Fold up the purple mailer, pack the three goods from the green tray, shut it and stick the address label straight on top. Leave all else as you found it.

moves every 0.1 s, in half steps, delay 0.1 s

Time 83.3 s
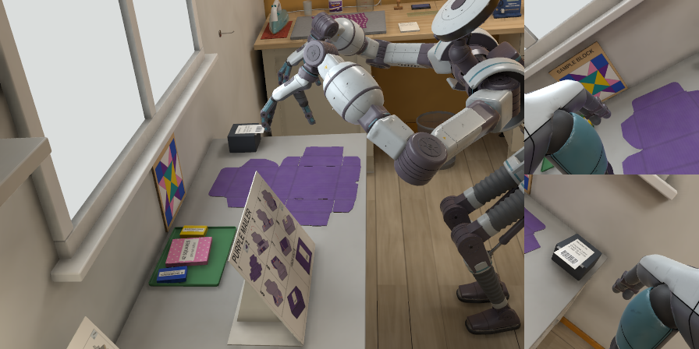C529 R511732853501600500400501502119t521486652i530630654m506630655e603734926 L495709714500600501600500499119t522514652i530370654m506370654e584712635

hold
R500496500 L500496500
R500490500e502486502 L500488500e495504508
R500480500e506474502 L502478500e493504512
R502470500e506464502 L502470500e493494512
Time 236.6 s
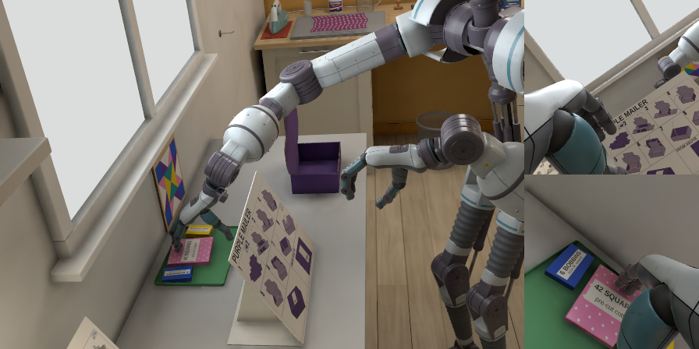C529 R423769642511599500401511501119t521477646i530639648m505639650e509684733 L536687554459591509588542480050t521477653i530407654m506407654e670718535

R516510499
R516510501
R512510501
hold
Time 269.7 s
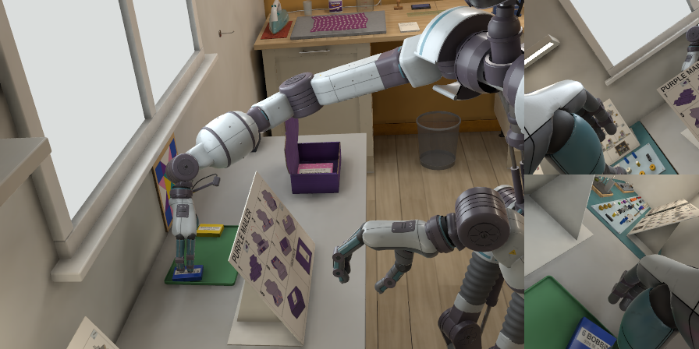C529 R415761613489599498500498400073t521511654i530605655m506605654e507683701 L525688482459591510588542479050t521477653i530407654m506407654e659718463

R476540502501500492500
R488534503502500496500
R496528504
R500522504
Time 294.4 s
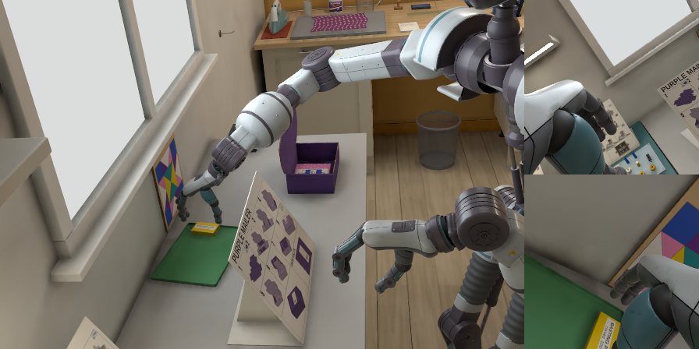C529 R420763669498600500405498532096t521500654i530616655m506616654e528675735 L525687482459591510588542479050t521477653i530407654m506407654e659718463

R501522508
R501542514
R501546512
R498536504
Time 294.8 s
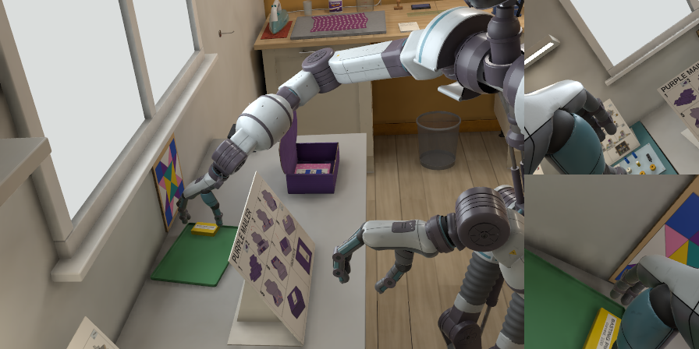C529 R420767670499600500405499532096t521500654i530616655m506616654e528677735 L525687482459591510588542479050t521477653i530407654m506407654e659718463

R500526500
R502520498
R500514498
R500514500
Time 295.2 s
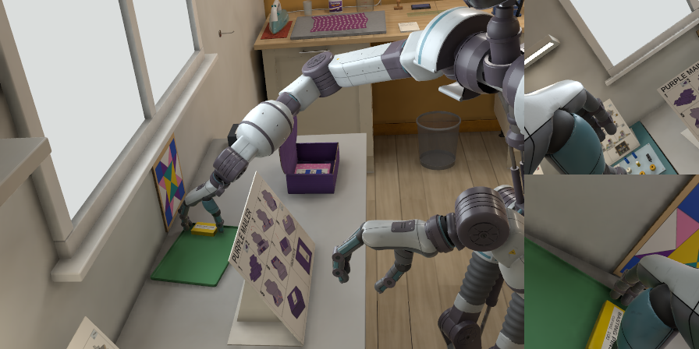C529 R420773671499600500405499532096t521500654i530616655m506616654e528680734 L525687482459591510588542479050t521477653i530407654m506407654e659718463

R500510502
hold
hold
hold
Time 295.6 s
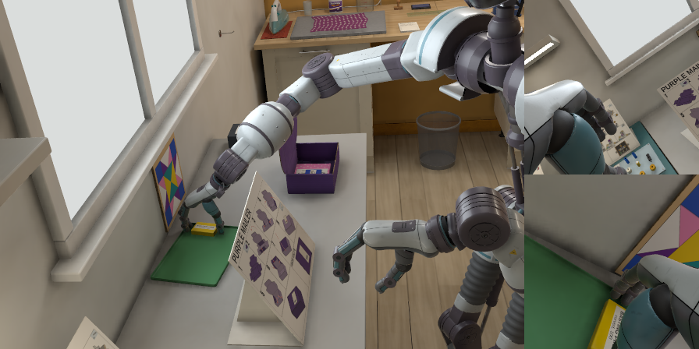C529 R420774670499600500405499532096t521500654i530616655m506617654e528680733 L525687482459591510588542479050t521477653i530407654m506407654e659718463

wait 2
Rt500500499
hold
Rm500499500
Rt500501500
hold
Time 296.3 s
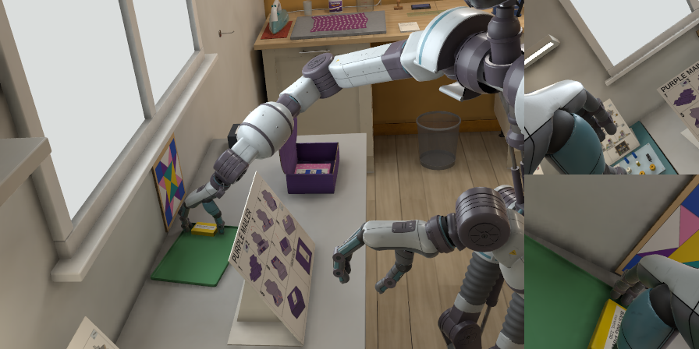C529 R420774670499600500405499532097t521499653i530616655m506617654e528680733 L525687482459591510588542479050t521477653i530407654m506407654e659718463

hold
hold
Rt500502501
Rm500499501
hold
hold
hold
hold
Rm499499500
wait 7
Rt500502500
Rm501500500
hold
hold
hold
hold
hold
hold
Rm500499500
hold
Rt500503501
hold
hold
hold
hold
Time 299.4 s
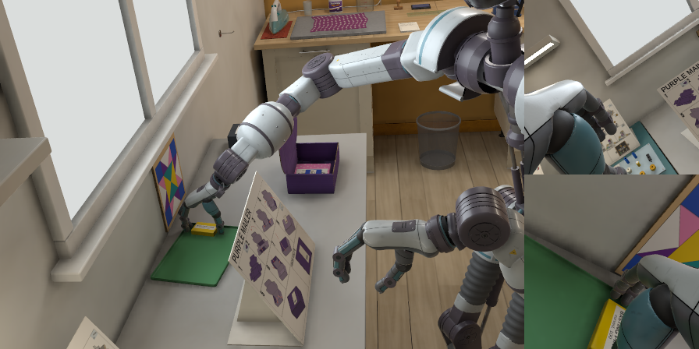C529 R420774670499600500405499532096t522500654i530616655m506616654e528680733 L525687482459591510588542479050t521477653i530407654m506407654e659718463

hold
hold
Rt500502500
Rm499499501
hold
hold
Rt500502500
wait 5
Rm500500499
hold
hold
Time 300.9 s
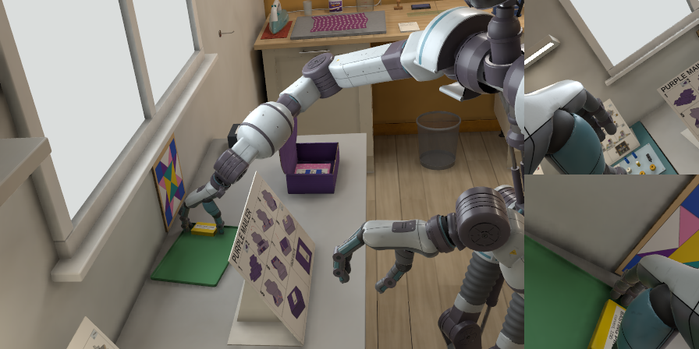C529 R420774670498600500405498532096t521500653i530616655m505616655e528680733 L525687482459591510588542479050t521477653i530407654m506407654e659718463

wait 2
Rm501500501
R500506502
R500498502
R500488502
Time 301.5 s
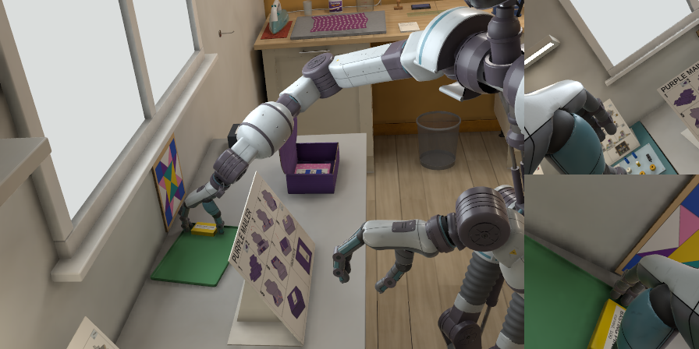C529 R420774670499600500405499532095t521500653i530616655m506616655e528680733 L525687482459591510588542479050t521477653i530407654m506407654e659718463

R500472500t499500500
R500458500t500499500
R502452500e501474510
R502454500t500499500
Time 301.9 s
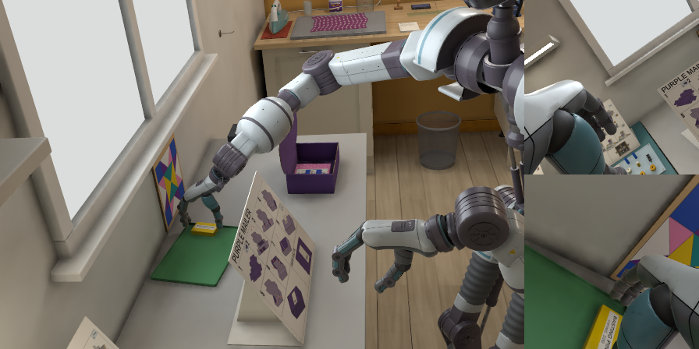C529 R420767671498600500405498532095t521501653i530616655m506616655e528678735 L525687482459591510588542479050t521477653i530407654m506407654e658718463

R500470500
hold
hold
hold
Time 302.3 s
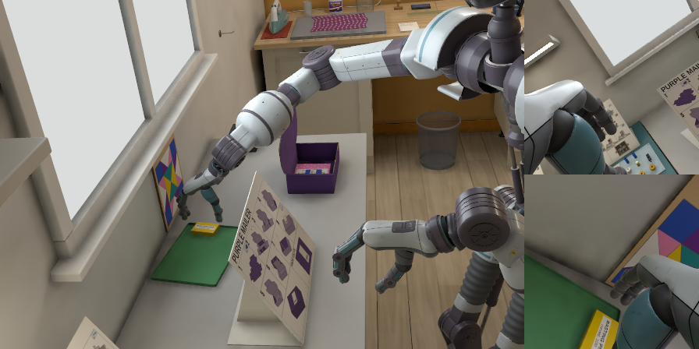C529 R420762671499600500405499532095t521500653i530616655m506616655e528675736 L525687482459591510588542479050t521477653i530407654m506407654e659718463

R500500500
hold
hold
hold
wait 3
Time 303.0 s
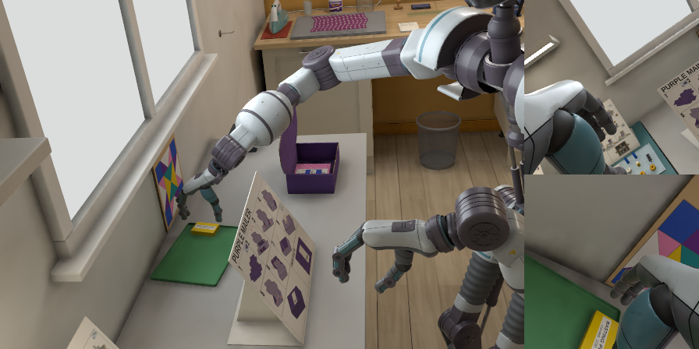C529 R420762671499600500405499532095t521500653i530616655m506616655e528675736 L525687482459591510588542479050t521477653i530407654m506407654e659718463

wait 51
R500520500t500502500i500498500m499498500
R500542500t500504500m499499499
R500550500t500501500i500500499m500499500
R498540500t500502500i500499500m500499500
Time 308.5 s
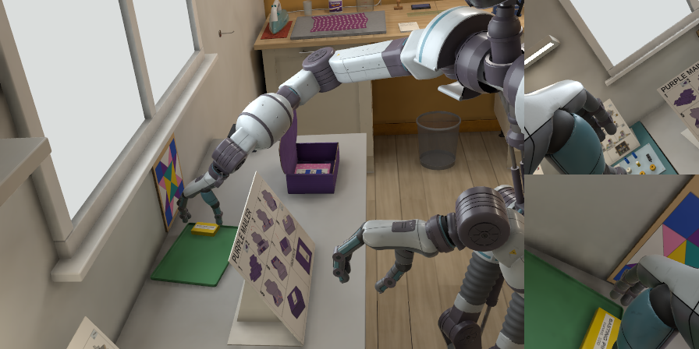C529 R420765671499600500405499532094t521501653i530615655m506615655e528677735 L525687482459591510588542479050t521477653i530407654m506407654e659718463

R500528500t500499500
R502520498
R502510500
hold
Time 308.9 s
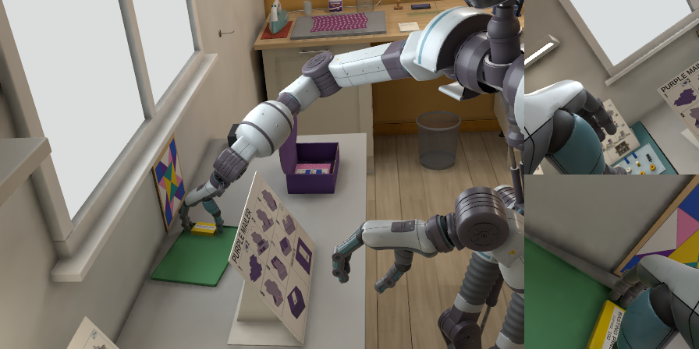C529 R420773670499600500405499532091t521502653i530614655m506614655e528680733 L525687482459591510588542479050t521477653i530407654m506407654e659718463

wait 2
R500502500t500503500i500498500m500497500
Rt500506500i500494500m500493500
Rt500509500i500491500m500490500
Rt500511500i500489500m500489500
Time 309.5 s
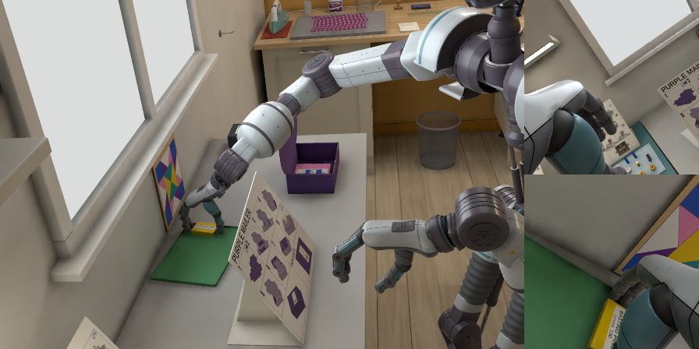C529 R420774670499600500405499532090t521503653i530613655m506613655e528680733 L525687482459591510588542479050t521477653i530407654m506407654e659718463

Rt500511500i500489500m500489500
Rt500501500i500501500m500500499
Rt500507500i500499500m500500499
Rt501514500i500495500m500498499
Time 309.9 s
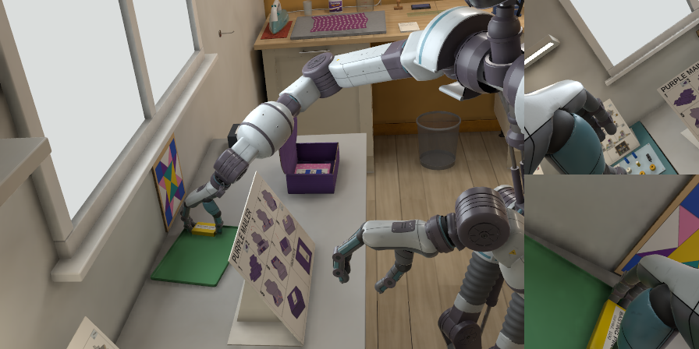C529 R420774670499600500405499532076t521507653i530604655m506603655e528680733 L525687482459591510588542479050t521477653i530407654m506407654e659718463

Rt501515500i500492500m500496500
Rt501515500i500491500m500494500
Ri500491499m500493499
hold
Rm500494499
R498496500
R498488500
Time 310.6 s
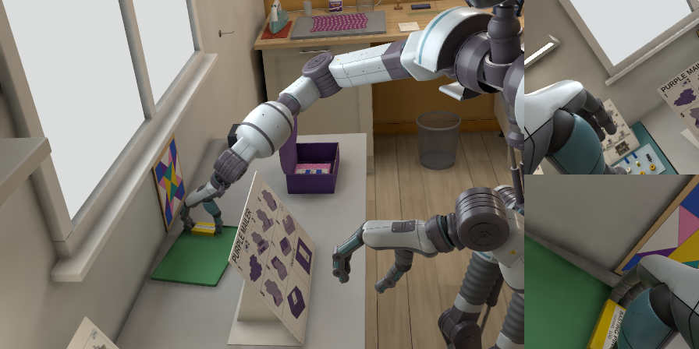C529 R420774670499600500405499532075t522509653i530604654m506604654e528680733 L525687482459591510588542479050t521477653i530407654m506407654e659718463

R500474500
R500462500
R500454500
R500450500e499476510
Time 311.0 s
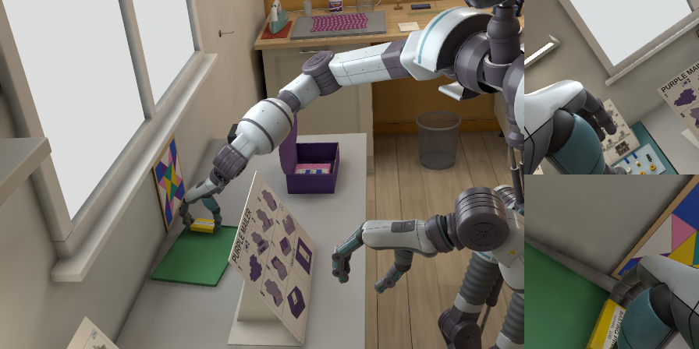C529 R420769671499600500405498532075t522509653i530604654m506604654e528678735 L524687482459591510588542479050t521477653i530407654m506407654e659718463

R500460500e499478508
R500480500
hold
hold
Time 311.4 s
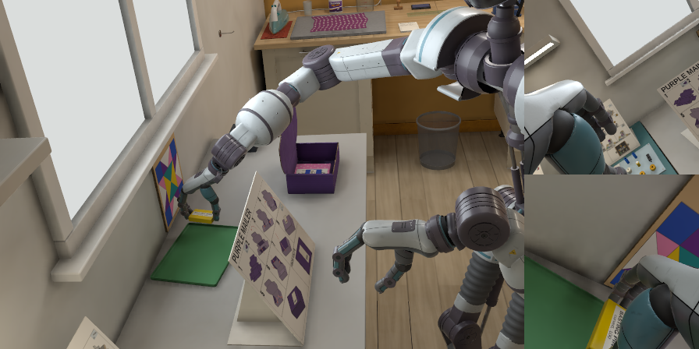C529 R420761671498600500405498532075t522509653i530604654m506604654e528674736 L525687482459591510588542479050t521477653i530407654m506407654e659718463

hold
R520450507500496500500
R543404513500492500500t500516499
R563384520500488500500
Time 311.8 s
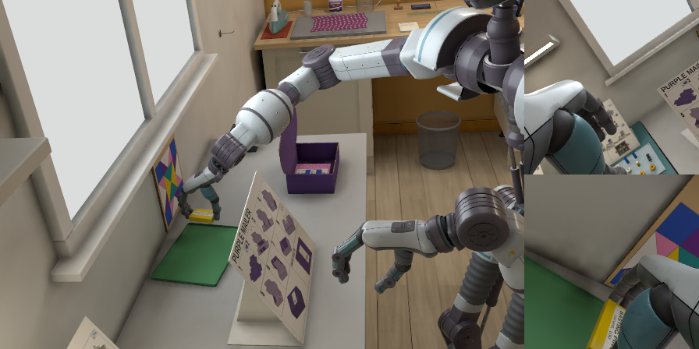C529 R421759671499600500405499531075t522509653i530604654m506604654e530673738 L524688482459591510588542479050t521477653i530407654m506407654e659718463

R580400523500484498500
R586406524498482498500
R588412526498482498500
R594418528500480498500
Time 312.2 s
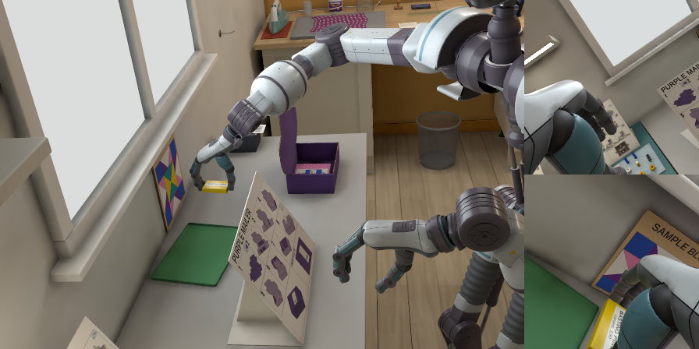C529 R436736675498600500402498521075t521509653i530604654m506604654e542659752 L525687482459591510588542479050t521477653i530407654m506407654e659718463

R600422527500480496500
R606428529498478496500
R608434533498478498500
R611440537498480498500e619422542
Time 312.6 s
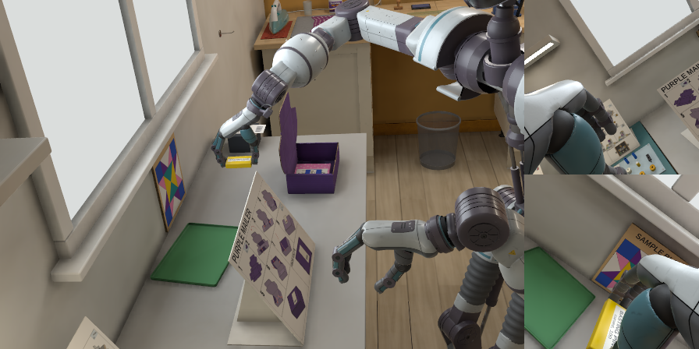C529 R454721680498600500400498509075t521509653i530604654m506604654e561643764 L524687482459591510588542479050t521477653i530407654m506407654e659718463

R611446539498480496500e627426536
R613454543498480496500e634422525
R615462548498482498500e643416514
R616476554498484498500e646418502
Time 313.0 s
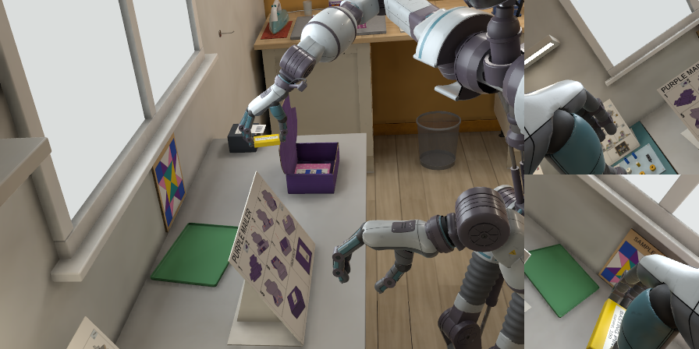C529 R480708689499600499400498492075t521509653i530604654m506604654e587626771 L525687482459591510588542479050t521477653i530407654m506407654e659718463

R612484559498486498500e648420490
R609498567500488498500e641424479
R603512573500492498500e632428469
R592530582498498498500e614440466
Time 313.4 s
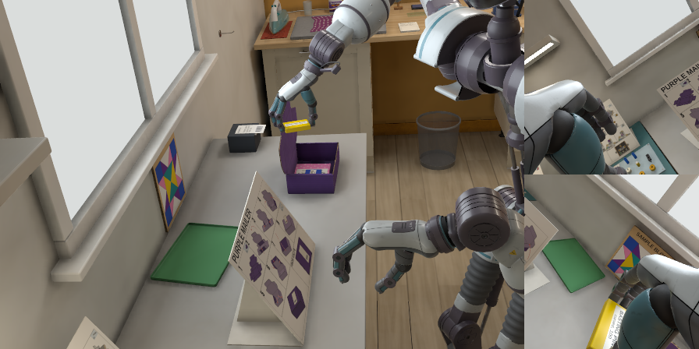C529 R504705701499600498402498481075t521509653i530604654m506604654e618610770 L525688482459591510588542479050t521477653i530407654m506407654e659718463

R578546589498506498500e590458470
R560562592500512498500e567488481
R544574593502516500500e550520497
R526584592502520500500e537554510
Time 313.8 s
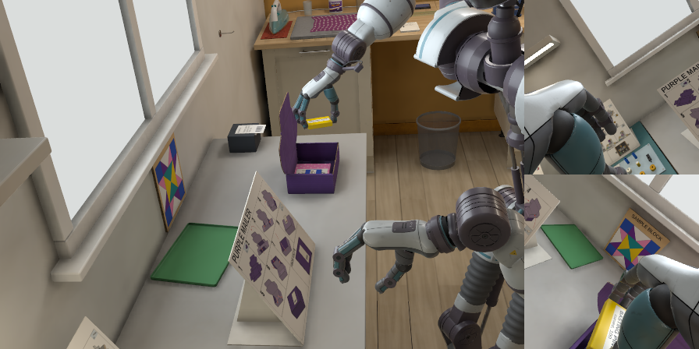C529 R521713719498600498401498484075t521509653i530604654m506604654e638602764 L525687482459591510588542479050t521477653i530407654m506407654e659718463

R512586591502524500500e529580518
R498592586502526498500e515600521
R483594581502526498500e505610522
R469598572502526500500e487614521
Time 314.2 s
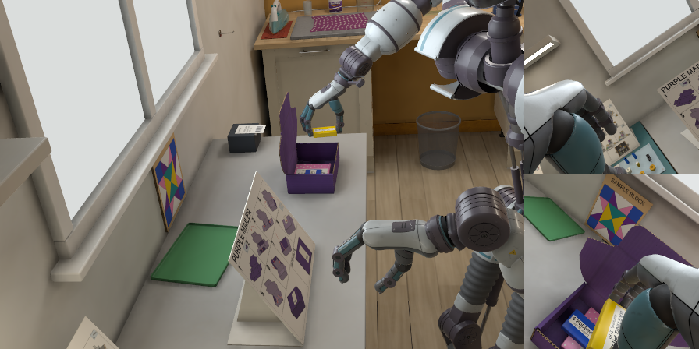C529 R525730736498600498400498498075t521509653i530604654m506604654e645618767 L525687482459591510588542479050t521477653i530407654m506407654e659718463

R458596561504524500500e475610520
R459588541504516500500
R465576520
R476566508
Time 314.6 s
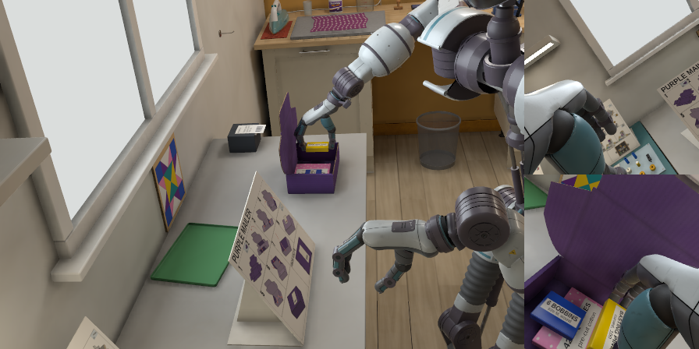C529 R518753751499600499401499516075t521509653i530604654m506604654e639639771 L525687482459591510588542479050t521477653i530407654m506407654e659718463

R486558501
R494548498t499515499
R498538500
R500528500
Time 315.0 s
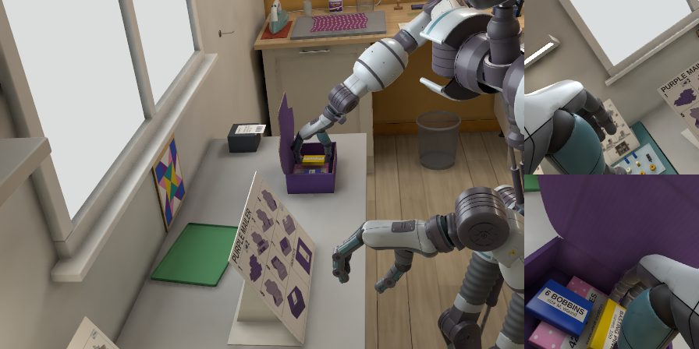C529 R515766752499600500401499517075t521509653i530604654m506604654e634649773 L525687482459591510588542479050t521477653i530407654m506407654e659718463

R500522500
hold
hold
hold
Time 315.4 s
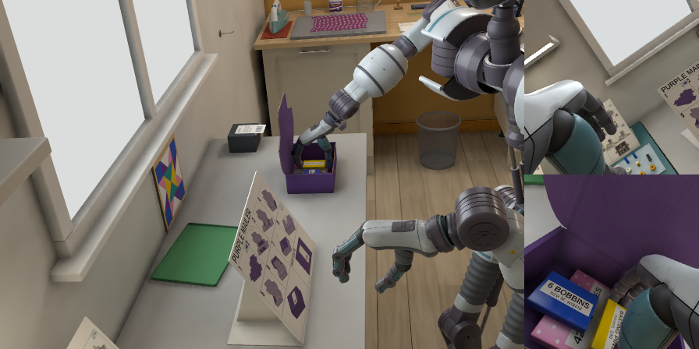C529 R515771752498600500401498517075t520509653i530604654m506604654e633652773 L525687482459591510588542479050t521477653i530407654m506407654e659718463

R498504500t501511500i500494500m501496500
Rt500504500i500498500m500499500
Rt500499500i500501500m500501500
hold
Rt500499500i500501500m500501500
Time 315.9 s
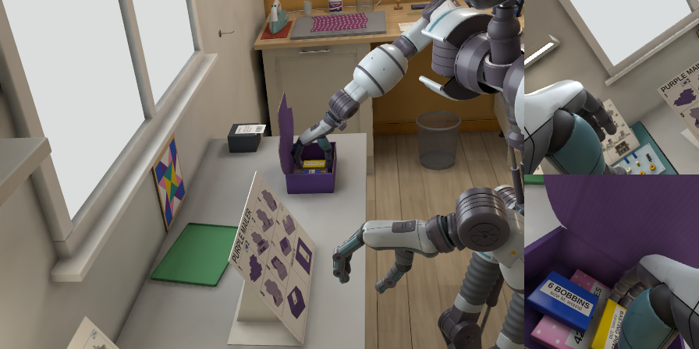C529 R515771752499600500401499517077t520508653i530605654m506605654e633653773 L525687482459591510588542479050t521477653i530407654m506407654e659718463

R500502500i500501500m500502500
Rt500497500i500503500m500505500
Rt501494500i500507500m500509500
Rt501494500m500510500
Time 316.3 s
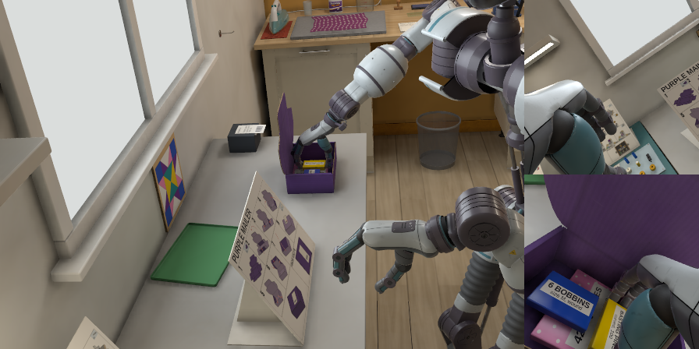C529 R515771752498600500401498517081t520506653i530607654m506606654e633653772 L525687482459591510588542479050t521477653i530407654m506407654e659718463

Rt501495500m500510500
Rt501500500m500508500
hold
Rt501502500
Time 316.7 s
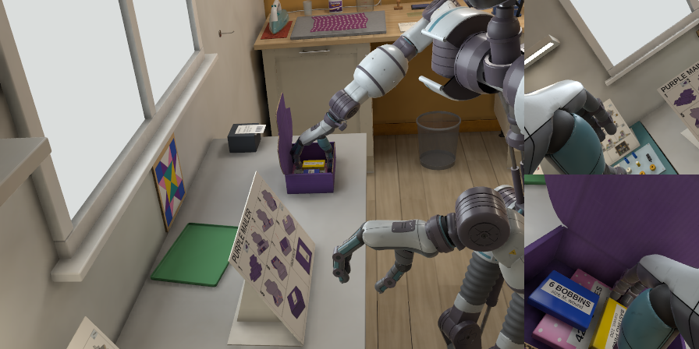C529 R515771752498600500401498517091t521501653i530613654m506614654e633653772 L525687482459591510588542479050t521477653i530407654m506407654e659718463

Rt501501501m500503501
R498500500m500502501
R500486500m500500501
R500468500e510482499
R500444500m500498500e514464499
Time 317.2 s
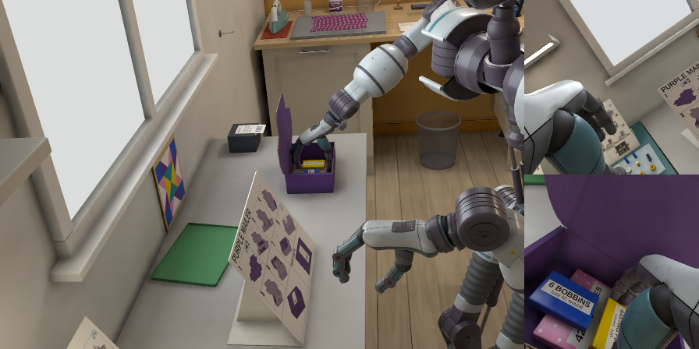C529 R515770752498600500401498517091t522503654i530613654m506617655e634652772 L525687482459591510588542479050t521477653i530407654m506407654e659718463

R502424500t499500499m500497499e514446499
R502416498e512436499
R500420498
R500452500m500499500
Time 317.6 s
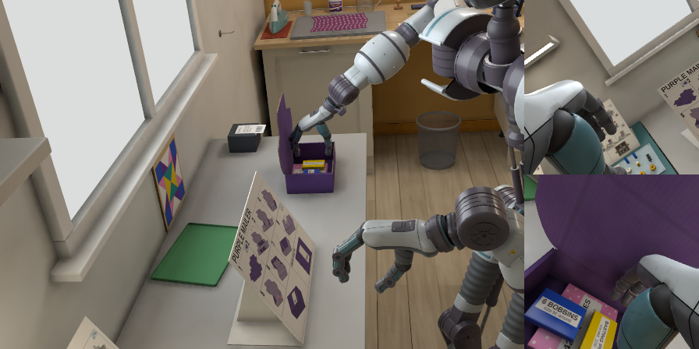C529 R515755752498600500401498517089t521504653i530613654m506614654e637642772 L525687482459591510588542479050t521477653i530407654m506407654e659718463

R500484500
R498500502
hold
hold
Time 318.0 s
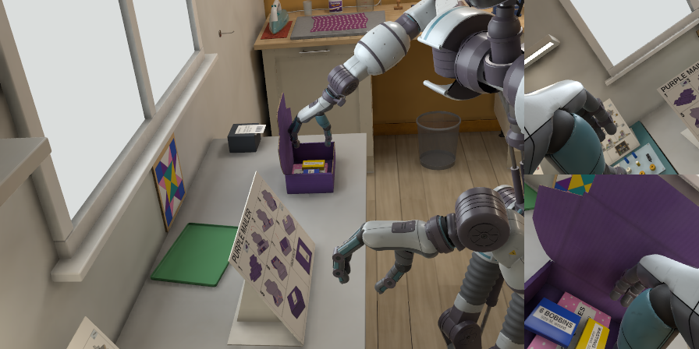C529 R515748752498600500401498517089t521503653i530613654m506613654e638637772 L525687482459591510588542479050t521477653i530407654m506407654e659718463

hold
hold
R502498500
hold
hold
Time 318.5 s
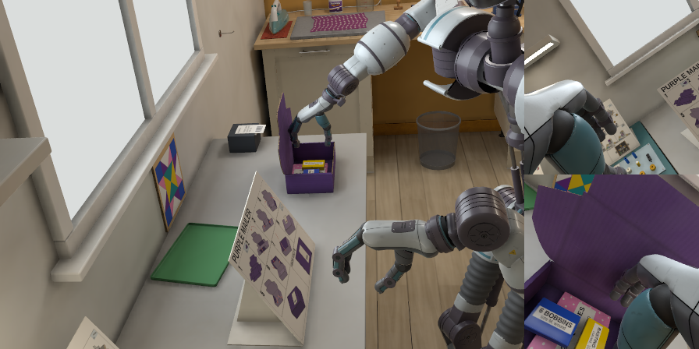C529 R515748752498600500401498517089t521503653i530613654m506613654e638637772 L525687482459591510588542479050t521477653i530407654m506407654e659718463

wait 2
B499497498
B498494496
B496491494
B495489493
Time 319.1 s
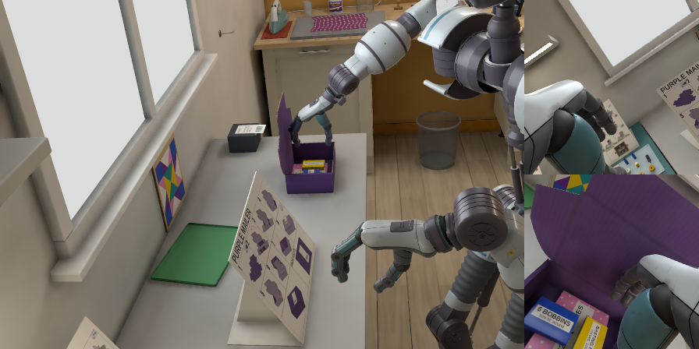C529 R516748754498600500402498518089t521503653i530613654m506613654e639637773 L524688483459591510588542479050t521477653i530407654m506407654e658718464

B494486491
B493483489
B491480487
B490477485
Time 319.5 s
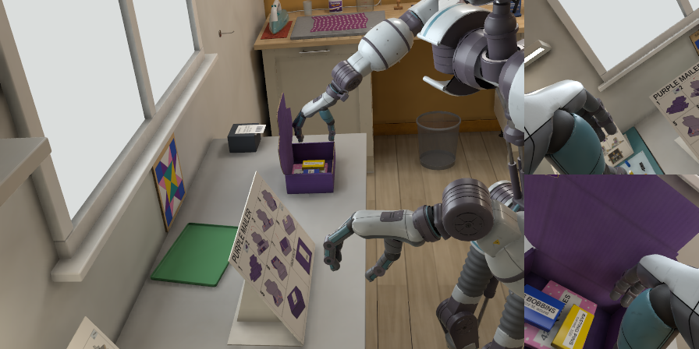C529 R519748762498600500402498520089t521503653i530613654m506613654e643637779 L521687491459591511588542477050t521477653i530407654m506407654e654718470

B490475483
B489473482
B487471481
B486469480
